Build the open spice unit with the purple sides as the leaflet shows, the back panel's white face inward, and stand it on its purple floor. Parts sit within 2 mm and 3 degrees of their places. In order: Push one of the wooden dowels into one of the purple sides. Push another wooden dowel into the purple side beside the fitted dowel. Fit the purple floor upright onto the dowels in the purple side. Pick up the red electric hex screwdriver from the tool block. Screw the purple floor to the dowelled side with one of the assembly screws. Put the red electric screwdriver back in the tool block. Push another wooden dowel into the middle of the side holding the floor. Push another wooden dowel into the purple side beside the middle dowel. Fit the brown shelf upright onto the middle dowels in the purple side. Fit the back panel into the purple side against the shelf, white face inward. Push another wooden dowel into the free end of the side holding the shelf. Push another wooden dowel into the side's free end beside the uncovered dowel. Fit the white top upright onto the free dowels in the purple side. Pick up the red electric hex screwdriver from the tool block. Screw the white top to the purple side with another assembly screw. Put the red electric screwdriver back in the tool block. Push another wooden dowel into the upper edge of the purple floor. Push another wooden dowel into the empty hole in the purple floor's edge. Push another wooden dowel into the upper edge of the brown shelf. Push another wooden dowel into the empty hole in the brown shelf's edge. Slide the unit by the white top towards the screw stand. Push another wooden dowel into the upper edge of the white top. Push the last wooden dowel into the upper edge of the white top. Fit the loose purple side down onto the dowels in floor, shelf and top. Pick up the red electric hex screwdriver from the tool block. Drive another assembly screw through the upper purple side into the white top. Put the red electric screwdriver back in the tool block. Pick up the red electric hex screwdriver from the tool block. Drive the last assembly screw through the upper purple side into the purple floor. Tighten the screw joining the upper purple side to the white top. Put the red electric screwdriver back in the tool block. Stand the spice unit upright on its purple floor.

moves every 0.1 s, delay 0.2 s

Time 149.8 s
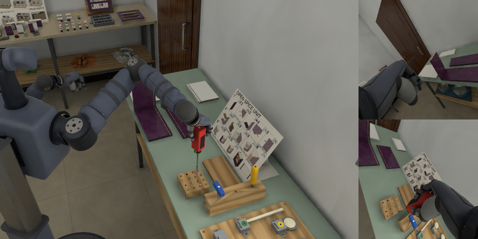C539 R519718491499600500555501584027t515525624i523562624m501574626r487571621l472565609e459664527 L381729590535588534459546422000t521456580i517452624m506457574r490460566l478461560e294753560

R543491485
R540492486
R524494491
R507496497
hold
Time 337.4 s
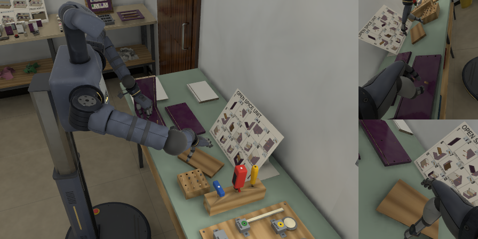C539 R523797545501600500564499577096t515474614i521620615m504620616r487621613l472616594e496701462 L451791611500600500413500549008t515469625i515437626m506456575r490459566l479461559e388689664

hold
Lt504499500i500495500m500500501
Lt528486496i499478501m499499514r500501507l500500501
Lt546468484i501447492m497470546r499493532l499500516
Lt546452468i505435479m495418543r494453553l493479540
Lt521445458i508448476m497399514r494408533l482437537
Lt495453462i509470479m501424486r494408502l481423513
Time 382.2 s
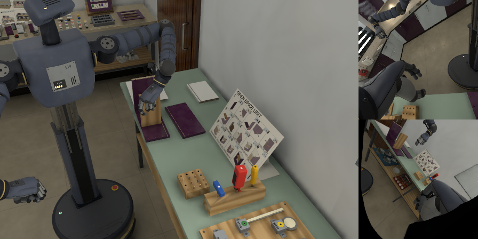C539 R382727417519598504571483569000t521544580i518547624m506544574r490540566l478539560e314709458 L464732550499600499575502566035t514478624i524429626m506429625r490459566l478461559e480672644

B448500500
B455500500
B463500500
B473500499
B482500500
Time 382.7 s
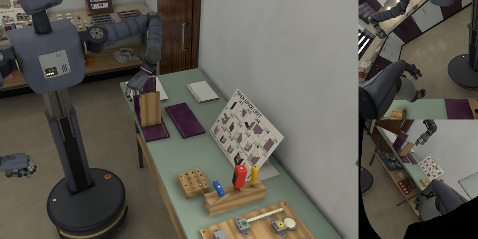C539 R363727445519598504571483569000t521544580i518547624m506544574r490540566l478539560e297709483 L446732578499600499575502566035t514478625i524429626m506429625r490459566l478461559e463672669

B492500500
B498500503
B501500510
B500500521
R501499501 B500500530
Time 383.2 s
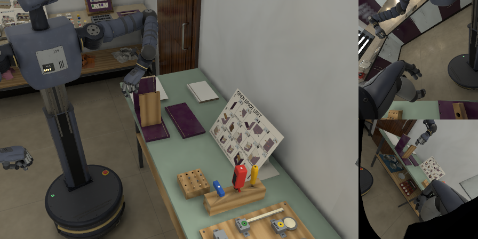C539 R359727452519598504570483569000t521544580i518547624m506544574r490540566l478539560e293709490 L441732585499600499575502566035t514478624i524429626m506429625r490459566l478461559e459672676

R501498503 B500500538
L501500503 B500500546
L501500501 B500500554
R501501500 B500500560
R501500500 L500500500 B500500566
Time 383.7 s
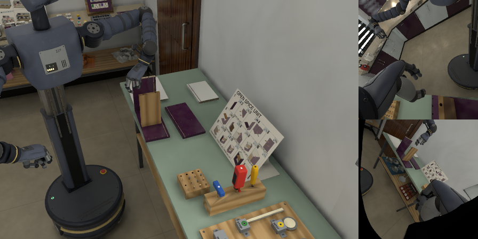C539 R378727456519598506562483577000t521544580i518547624m506544574r490540566l478539560e308709485 L444732598499600499567502575035t514478624i524429626m506429625r490459566l478461559e450672690

B500500571
B500500575
B500500578
R500500501 L499500501 B500500581
B500500583
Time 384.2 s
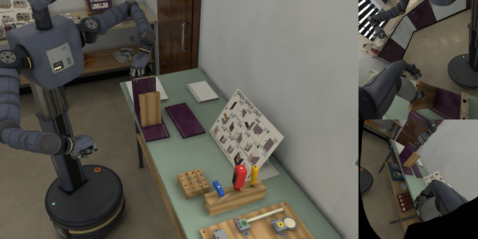C539 R412727469517598510543483589000t521544580i518547624m506544574r490540566l478539560e340709483 L444732622499600499548501588035t514478625i524429626m506429625r490459566l478461559e426672717

R500500500 B500500583
B500500582
B500500580
B500500577
B500500574
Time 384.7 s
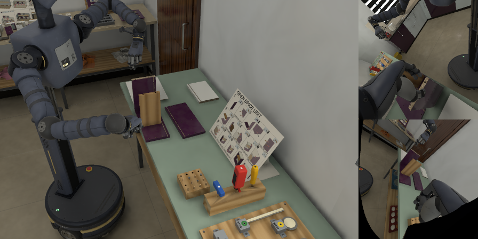C539 R455727503512598515512483598000t521544580i518547624m506544574r490540566l478539560e379709490 L434732658500600498517502599035t514478625i524429626m506429625r490459566l478461559e390672739

B500500569
B500500563
R499500499 B500500556
B500500549
B500500542
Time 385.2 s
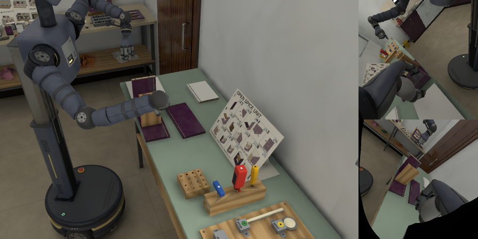C539 R479727539508598518485483597000t521544580i518547624m506544574r490540566l478539560e410709506 L418732683500600498490502599035t514478625i524429626m506429625r490459566l478461559e354672749

L501500499 B500500534
R500500498 B500500525
B500500515
R499500498 L501499498 B500500507
hold
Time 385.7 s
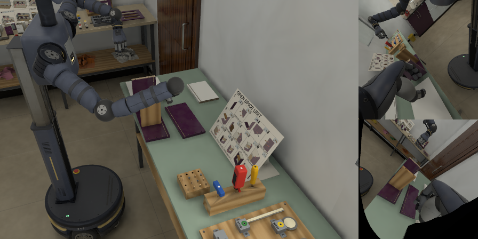C539 R488727560505598519471483594000t521544580i518547624m506544574r490540566l478539560e424709518 L407732694500600498475502597035t514478625i524429626m506429625r490459566l478461559e334672751

R500500499 L500500499
hold
hold
hold
R500504500e500504500 L500504500e500504500
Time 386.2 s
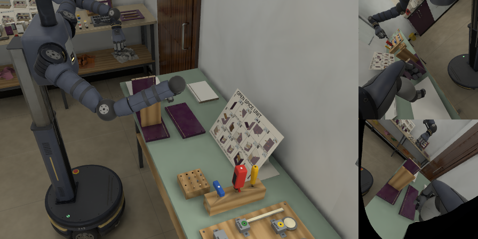C539 R489727562505598519470483594000t521544580i518547624m506544574r490540566l478539560e425709519 L406732694500600499474502597035t514478624i524429626m506429625r490459566l478461559e332672751

R500511499e500511500 L500511500e500511500
R500519499e500518500 L500518499e500518500
R500524500e499522500 L500524500e501521500
R500526501e499523500 L500526500e501521500
R500523501e499522500 L500523500e501521500
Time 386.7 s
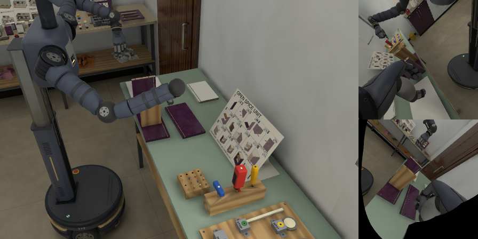C539 R489732562505598519470483594000t521544580i518547624m506544574r490540566l478539560e425713519 L406737694500600498474502597035t514478625i524429626m506429625r490459566l478461559e332676751

R500520500e500520500 L500519500e500521500
R500518499e500520500 L500518500e500520500
R500520499e500521500 L500520500e500521500
R500519500e500521500 L500519500e499521500
R500513501e501517500 L500513500e499518500
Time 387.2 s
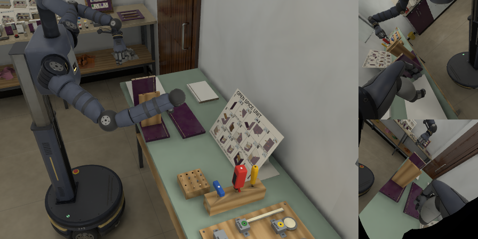C539 R489744562505598519470483594000t521544580i518547624m506544574r490540566l478539560e425725519 L406749694500600498474502597035t514478625i524429626m506429625r490459566l478461559e333688751

hold
hold
R499499499
hold
hold
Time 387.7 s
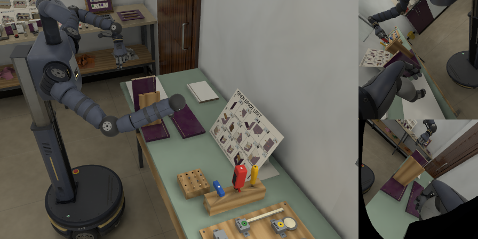C539 R489750562505598519470483594000t521544580i518547624m506544574r490540566l478539560e426731519 L407755695500600498474502597035t514478625i524429626m506429625r490459566l478461559e332695751

R496480509500501500500e500491494 L509503503500494503500t501505500i500495500m500494500
R490462519500502500500e502486493 L518505506500488507500
R484462530499504499500 L521506508500486508500t500504500
R480475539499505499500 L521506508500486508500i500498500
R477488544500506499500 L521506508500486508500
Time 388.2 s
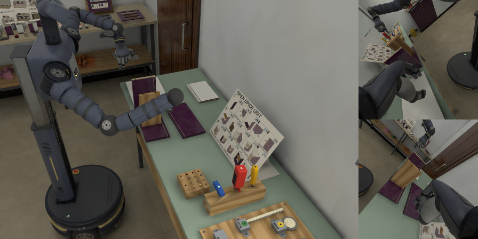C539 R487742565506598519471483594000t521544580i518547624m506544574r490540566l478539560e426728517 L410756696495600498466500594042t515482625i524425626m506425625r490459566l478461559e335697751

R476496546500506500500 L522506507500486508500
R475500547500506500500 L522506506500486508500
R475501548500506499500 L521506507500486508500
R475501548500506499500 L521506508500486507500
R475500548500506499500 L521506508501486507500
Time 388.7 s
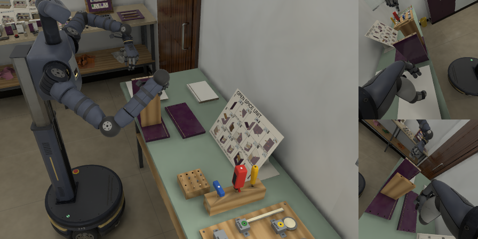C539 R476735586509598516480486597000t521544580i518547624m506544574r490540566l478539560e425733520 L420759699482598495445494583045t515483625i524423626m506423625r490459566l478461559e345703752

R475500547500506499500 L521506508501486508500
R475500547500505499500 L521506507500486508500
R476500547500505499500 L521507507500486508500
R476500548500506500500 L520507508500486508500
R475500548500506499500 L520506508500486507500
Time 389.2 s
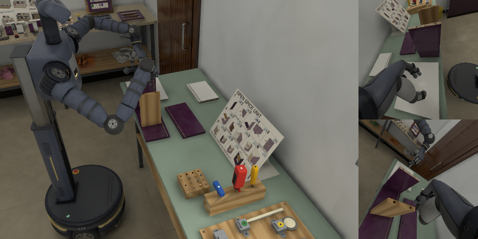C539 R461735614513598514491487599000t521544580i518547624m506544574r490540566l478539560e428737530 L432762704468594487425483564045t515483625i524423626m506423625r490459566l478461559e355709751

R475500547499506499500 L520506508501486507500e517503496
R475500547499506499500 L520506508501486508500
R475499547500506499500e510491535 L521506508500487508500
R475500547500506499500e510485533 L521507508500487508500
R475500547500506499500e507487538 L521507507500486507500
